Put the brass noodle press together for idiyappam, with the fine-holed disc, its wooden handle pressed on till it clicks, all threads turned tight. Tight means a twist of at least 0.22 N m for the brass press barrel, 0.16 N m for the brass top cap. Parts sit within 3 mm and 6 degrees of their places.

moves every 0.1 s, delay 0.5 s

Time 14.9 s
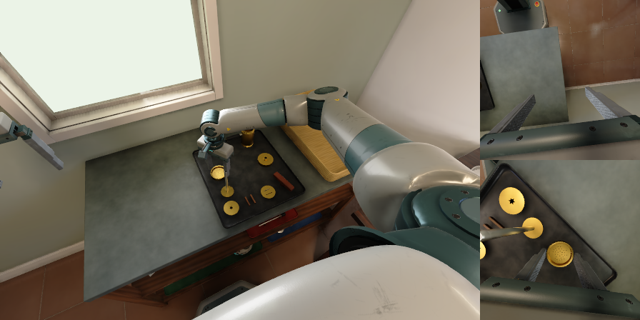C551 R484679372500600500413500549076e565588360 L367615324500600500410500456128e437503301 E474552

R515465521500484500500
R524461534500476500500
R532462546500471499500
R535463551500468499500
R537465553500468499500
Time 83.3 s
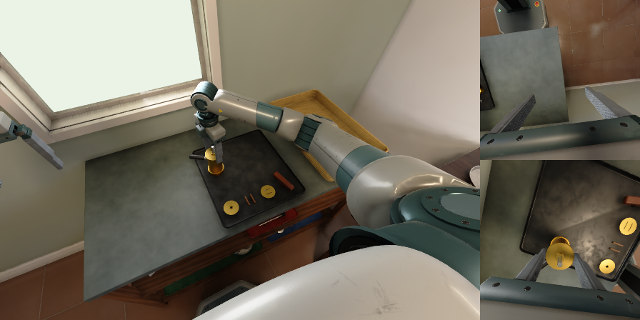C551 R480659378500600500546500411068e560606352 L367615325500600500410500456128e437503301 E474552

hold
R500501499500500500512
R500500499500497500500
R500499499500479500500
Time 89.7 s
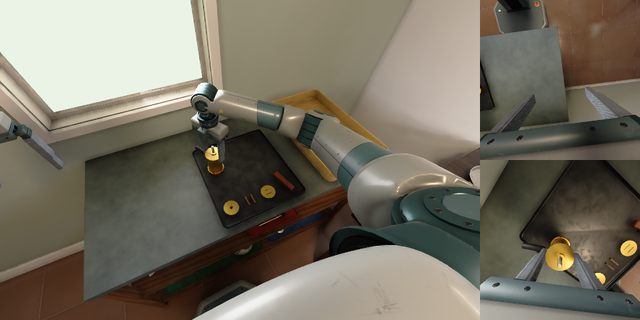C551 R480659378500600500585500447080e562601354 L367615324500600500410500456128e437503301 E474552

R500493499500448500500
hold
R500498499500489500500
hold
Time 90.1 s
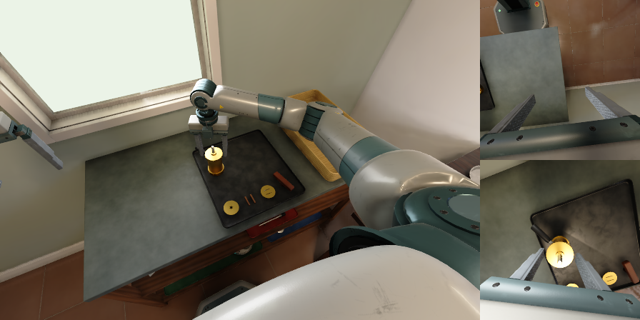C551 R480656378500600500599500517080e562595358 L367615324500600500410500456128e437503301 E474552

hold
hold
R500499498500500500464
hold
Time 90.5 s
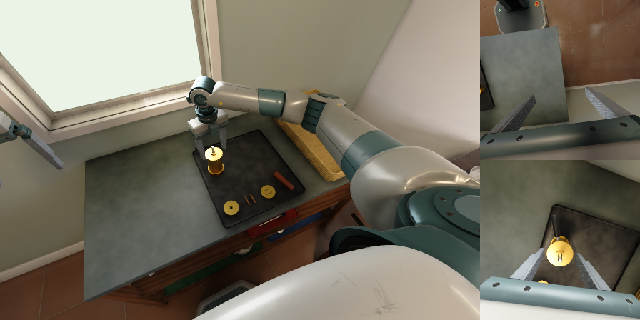C551 R480654378500600500581499559080e563591359 L367615324500600500410500456128e437503301 E474552

hold
hold
hold
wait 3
R500503499
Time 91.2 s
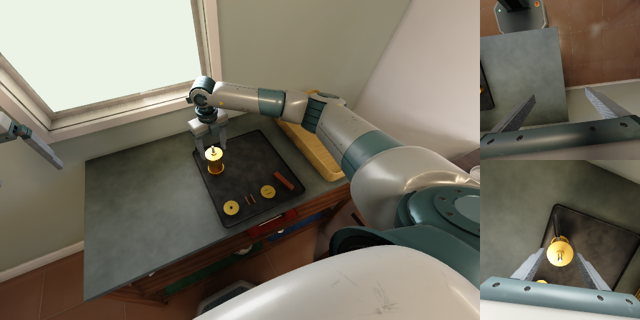C551 R480654378500600500580500559079e563591359 L367615324500600500410500456128e437503301 E474552

R500511499
R500514499500510500500
R500512499500527500500
R500512499500544500500
R501512499500554500500
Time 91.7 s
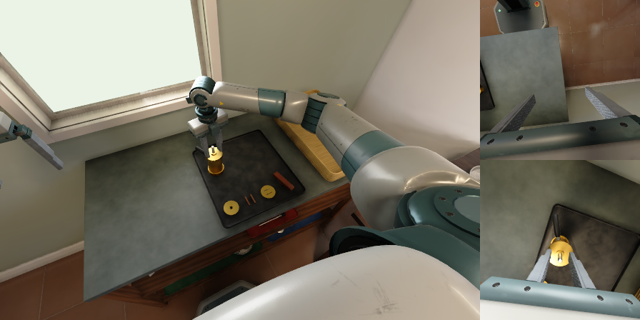C551 R480655378500600500580500559044e563591359 L367615324500600500410500456128e437503301 E474552

R501512499500549500500
R502512499500533500500
hold
hold
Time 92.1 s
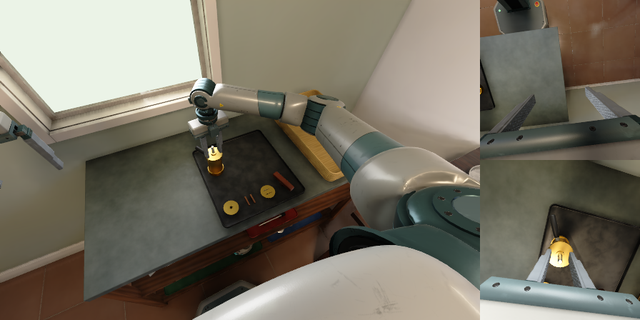C551 R480656379500600500591500541044e562593359 L367615325500600500410500456128e436503302 E474552

hold
hold
R502497498500501500500
R502480498500499500500e499494503
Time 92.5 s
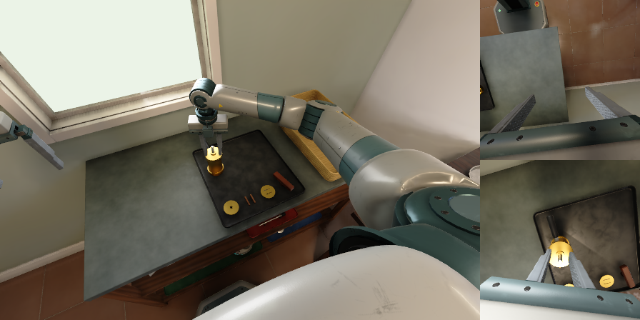C551 R480656379500600500600500501044e562596358 L367615325500600500410500456128e436504302 E474552

R504454498500494500500e502478509
R508432497500489500500e508450518
R526434492500485500500e528444517
R547453486500484500500e547455509
R565484482499483500500
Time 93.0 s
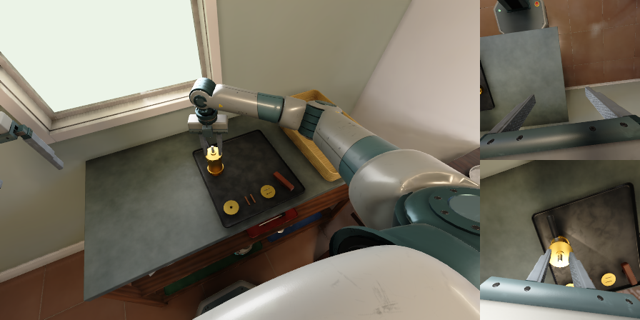C551 R480655378500600500600500500044e562596357 L367615325500600500410500456128e437503301 E474552

R573509480499483500500
R575530479499482500500
R573540479499482500500
R571544479499483499500
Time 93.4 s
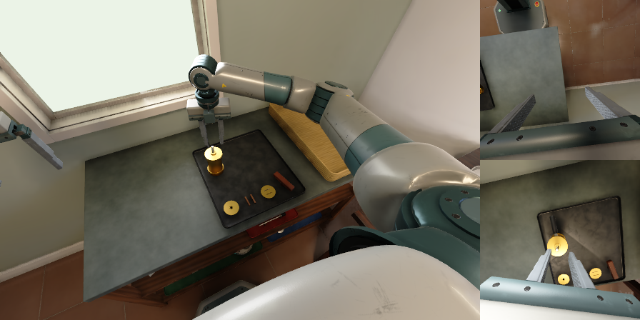C551 R487636377500600501599500514044e570581362 L367615324500600500410500456128e437503301 E474552

R570545479500483499500
R569546480500483499500
R569546480500483500500
R565544481500484500500
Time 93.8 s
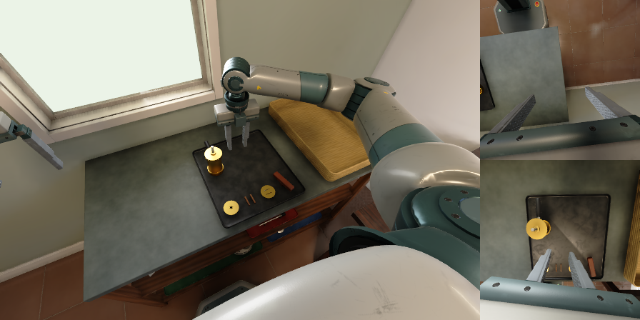C551 R509642371499600500594501533044e593581356 L367615324500600500410500456128e436503301 E474552

R559539483500485500500
R545530486500488500500
R532521490500492500500
R518511495500496500500
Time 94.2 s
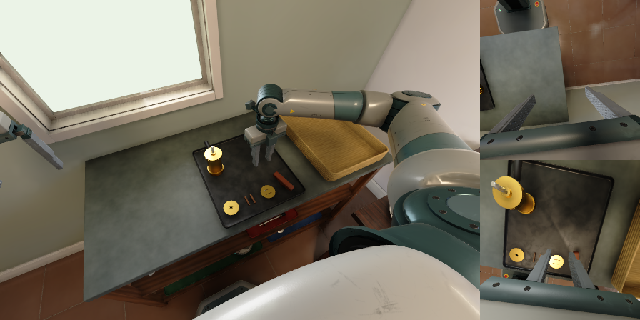C551 R532657365500600500586500550044e615583345 L367615324500600500410500456128e436503301 E474552

R508505497
hold
hold
hold
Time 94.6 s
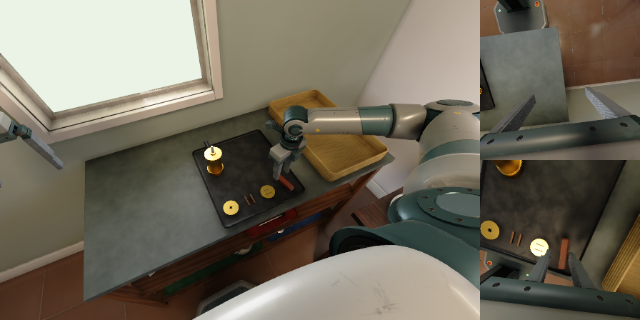C551 R548668360499600500578500563044e627581336 L367615325500600500410500456128e436503301 E474552

R500509499500500499497
R499518499
R499525499
R499524500500501500500
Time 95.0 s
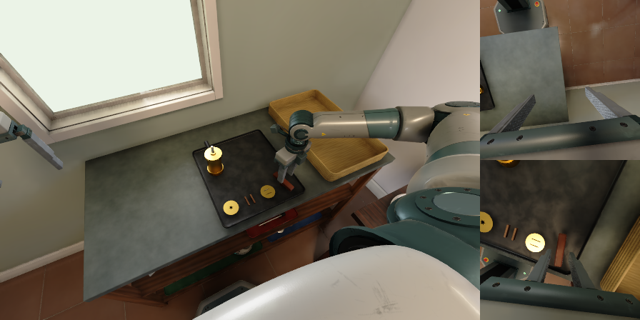C551 R550670360500600500577500564044e629580335 L367615325500600500410500456128e436503301 E474552

R499520500
R500514499
R499508499501500500500
hold
hold
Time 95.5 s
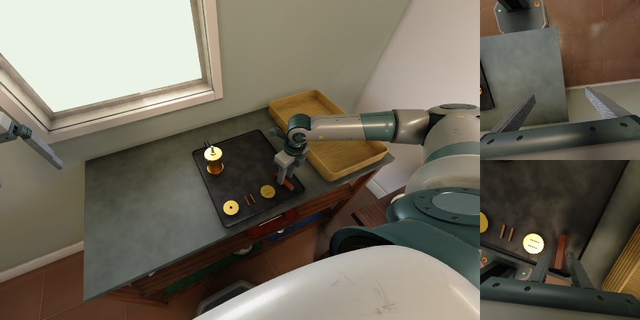C551 R550675360500600499577500564041e627584335 L367615325500600500410500456128e436503301 E474552

hold
hold
R500499499500500500460
hold
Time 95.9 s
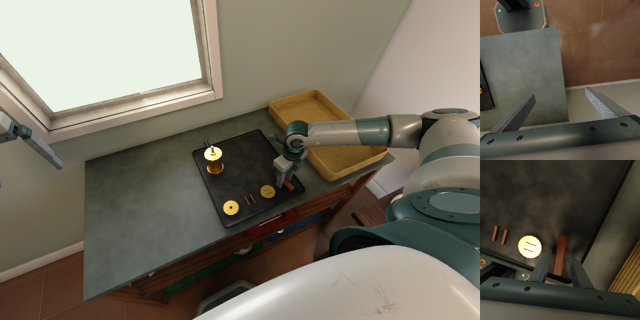C551 R550680360500600500578500563041e627585335 L367615325500600500410500456128e436503301 E474552

hold
hold
R497492499
R493479500
R479467504
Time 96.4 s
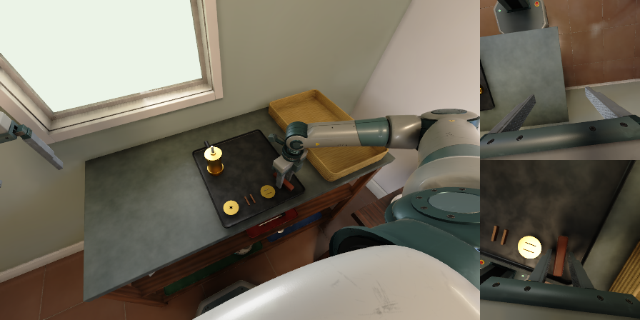C551 R550681360500600500578500563023e627585335 L367615325500600500410500456128e436503301 E474552

R461459509
R443457513
R434458516
R430459517
R430460517
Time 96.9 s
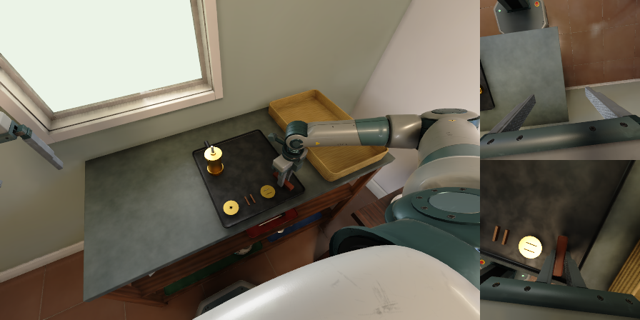C551 R549677360500600500578500563023e626584336 L367615325500600500410500456128e436503301 E474552

R430459517
R430459517
R429460516
R429460517
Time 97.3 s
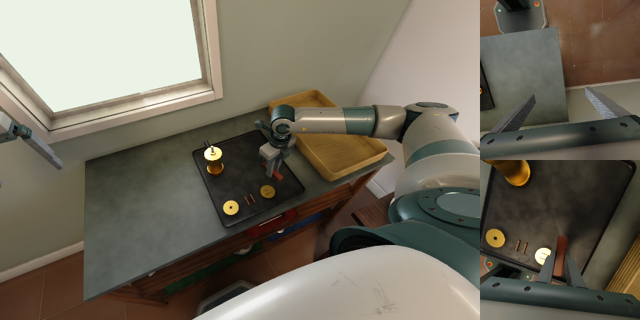C551 R532664365500600500578500563023e611587346 L367615325500600500410500456128e436503301 E474552

R431462516
R435465515
R446475512
R461488508
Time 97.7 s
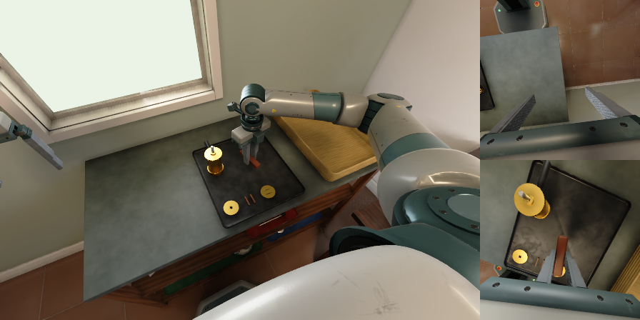C551 R510652371500600499578500563023e590586356 L367615324500600500410500456128e436503301 E474552

R476498505
R489501502501500501500
hold
hold
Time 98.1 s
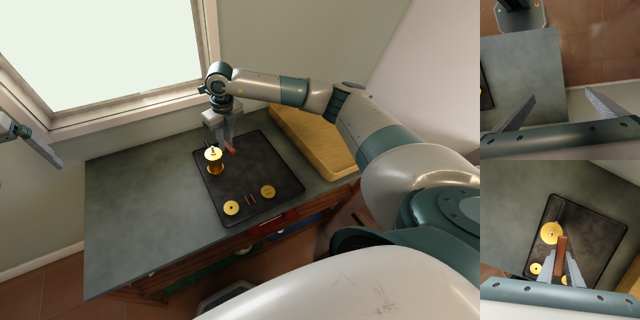C551 R488640376501600499578500563023e569582362 L367615324500600500410500456128e437503301 E474552

hold
R500502499
R500504499
R500508499
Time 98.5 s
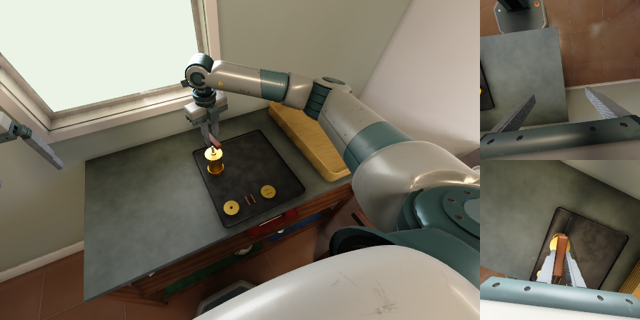C551 R480639378500600500578500563023e563582362 L367615324500600500410500456128e437503301 E474552

R500510499
R500510499
R500509499
R500508499
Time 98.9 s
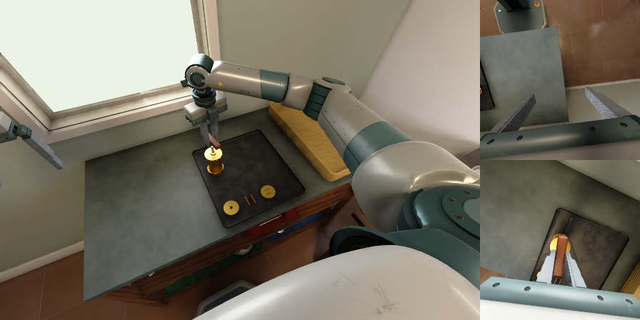C551 R480639378500600500578500563023e563583362 L367615324500600500410500456128e437503301 E474552

R500508499
R500509498
R500508498
R500508498
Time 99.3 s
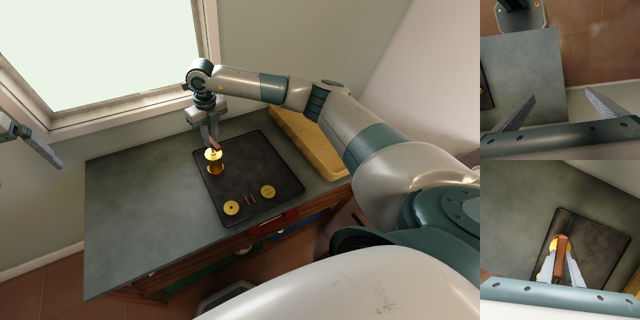C551 R480643378500600500578500563023e563584361 L367615324500600500410500456128e437503301 E474552

R500508499
R500510499
R500512499
hold
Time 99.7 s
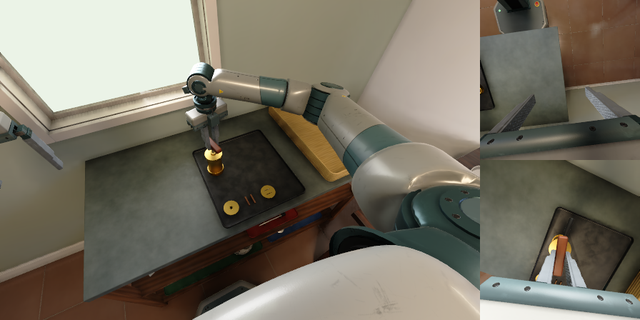C551 R480646378500600500578500563023e563586361 L367615324500600500410500456128e437503301 E474552

R500510499
R500504499
R501498499
R501496499
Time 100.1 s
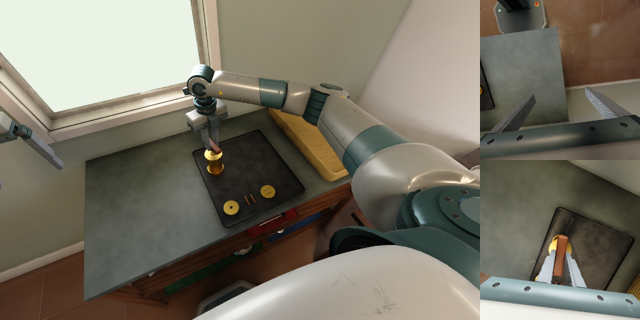C551 R480646379500600500578500563023e563586362 L367615325500600500410500456128e436503302 E474552

hold
R500496498
hold
R500497498
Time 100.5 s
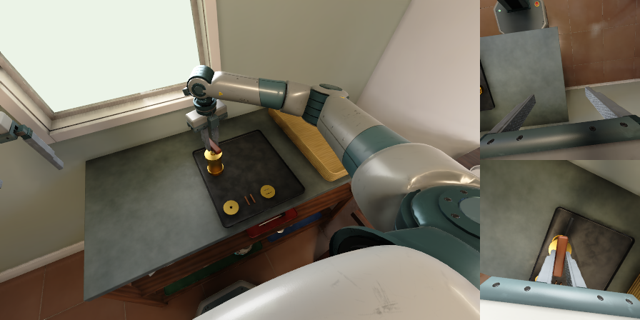C551 R480646379500600500578500563023e563586362 L367615325500600500410500456128e436504302 E474552

hold
hold
R500499499500500500540
R500498499500500500540
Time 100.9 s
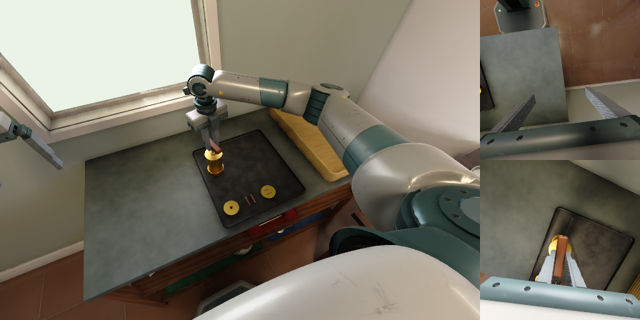C551 R480646378500600500578500563023e563585361 L367615324500600500410500456128e437503301 E474552

R500498498500500500540
R500499498500500500511
hold
hold
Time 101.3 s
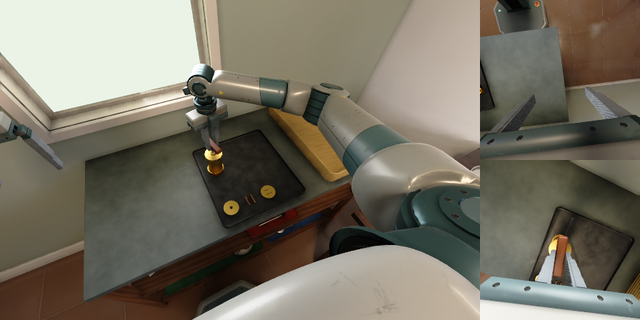C551 R480646378500600500578500563028e563586361 L367615324500600500410500456128e437503301 E474552

R500491499
R501477498
R506461489
R516451474e516471507
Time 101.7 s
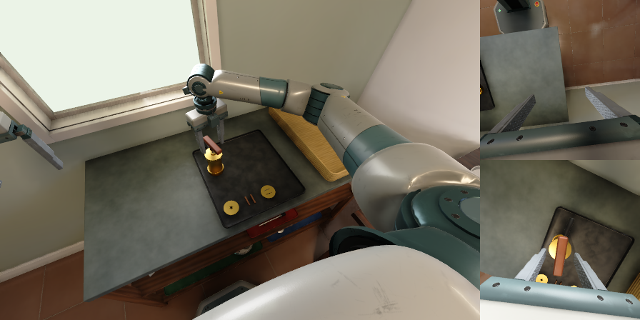C551 R480646378500600500578500563070e563585361 L367615324500600500410500456128e437503301 E474552

R525450461e526464507
R531454453e530459506
R529463456e527463504
R523473465e519473502
R514484476
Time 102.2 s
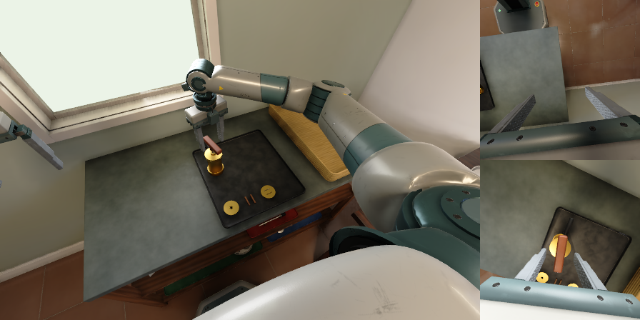C551 R481639377500600500578500563070e565581362 L367615324500600500410500456128e437503301 E474552

R507492487
hold
hold
hold
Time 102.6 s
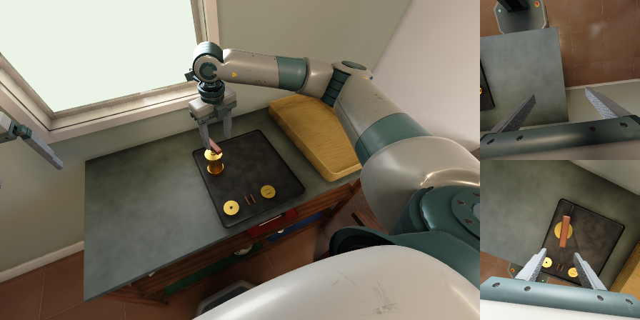C551 R490624364499600501578500563070e575569364 L367615324500600500410500456128e436503301 E474552

hold
hold
hold
hold
